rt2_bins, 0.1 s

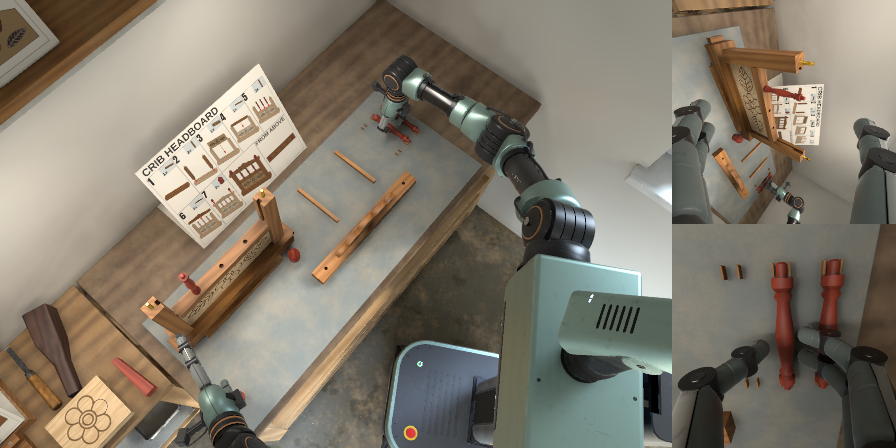R 400 -689 49, 0 0 -100, -50 -87 0, 26, tips 0 -22 145, 12 21 147, -12 21 147. L 660 105 401, 57 -58 -58, 41 -41 82, 126, tips 0 75 145, 12 -74 147, -12 -74 147. Base. Camera 399 172 1415, 7 -36 -93, -98 -19 0

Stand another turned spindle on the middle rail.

0 128 128 124 128 128 128 203 128 128 128 128 128 128 128 128 128 128 128 128 128 128 128 0 128 128 128 128 128 128 128 128 128 128 128 128
